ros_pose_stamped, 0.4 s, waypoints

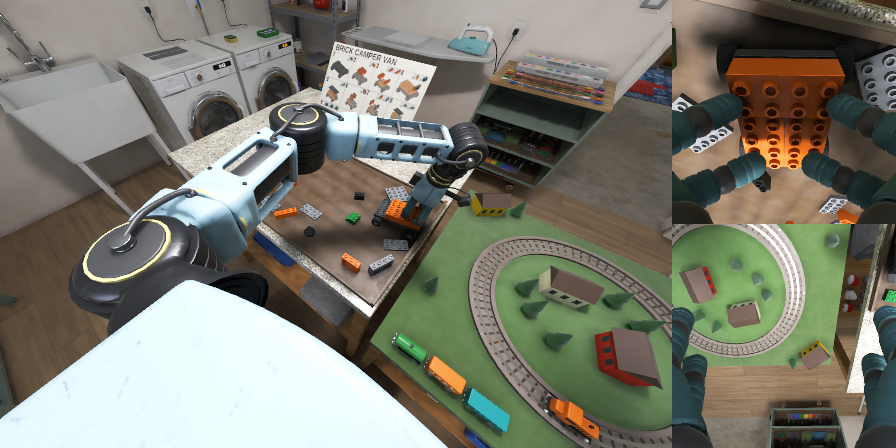R 543 -167 1302, 0 0 -100, 0 100 0, 112, tips 19 -66 131, 19 66 131, -19 66 131, -19 -66 131. L 539 147 943, -3 20 -98, -98 -20 -1, 47, tips 19 32 115, 19 -31 115, -19 -19 106, -19 19 107. Base. Head 40 53. Camera 109 47 1408, 46 39 -80, 64 -76 0
right_pose: {position: {x: 0.5433, y: -0.1667, z: 1.3015}, orientation: {x: 0.000, y: 1.000, z: 0.000, w: 0.000}}
right_gripper: {position: 0.1117}
right_thumb: {thumb_x: 0.0186, thumb_y: -0.0659, thumb_z: 0.1312}
right_index: {index_x: 0.0186, index_y: 0.0657, index_z: 0.1312}
right_middle: {middle_x: -0.0186, middle_y: 0.0657, middle_z: 0.1312}
right_ring: {ring_x: -0.0186, ring_y: -0.0657, ring_z: 0.1312}
left_pose: {position: {x: 0.5392, y: 0.1465, z: 0.9432}, orientation: {x: -0.772, y: 0.627, z: 0.075, w: 0.067}}
left_gripper: {position: 0.0467}
left_thumb: {thumb_x: 0.0186, thumb_y: 0.0318, thumb_z: 0.1153}
left_index: {index_x: 0.0186, index_y: -0.0310, index_z: 0.1146}
left_middle: {middle_x: -0.0186, middle_y: -0.0188, middle_z: 0.1064}
left_ring: {ring_x: -0.0186, ring_y: 0.0190, ring_z: 0.1067}
base: {forward: 0.0000, left: 0.0000, turn_left: 0.000}
head: {pan: 0.700, tilt: 0.919}

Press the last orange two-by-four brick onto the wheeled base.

right_pose: {position: {x: 0.5437, y: -0.1671, z: 1.3004}, orientation: {x: 0.000, y: 1.000, z: 0.000, w: 0.000}}
left_pose: {position: {x: 0.5406, y: 0.1475, z: 0.9285}, orientation: {x: -0.772, y: 0.627, z: 0.079, w: 0.068}}
left_gripper: {position: 0.0318}
left_thumb: {thumb_x: 0.0186, thumb_y: 0.0229, thumb_z: 0.1106}
left_index: {index_x: 0.0186, index_y: -0.0186, index_z: 0.1073}
left_middle: {middle_x: -0.0186, middle_y: -0.0190, middle_z: 0.1069}
left_ring: {ring_x: -0.0186, ring_y: 0.0192, ring_z: 0.1072}
base: {forward: 0.0001, left: 0.0000, turn_left: 0.000}
